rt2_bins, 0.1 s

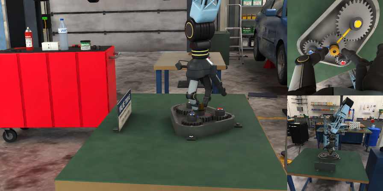R 490 -277 87, -5 -3 -100, -90 -43 6, 40, tips 0 -33 175, 30 124 157, 0 30 178, -30 125 157. Camera 1228 838 446, -40 -88 -24, -91 42 -3

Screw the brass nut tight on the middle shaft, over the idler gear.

0 128 128 128 128 129 159 189 128 128 128 128 128 128 128 128 128 128 128 128
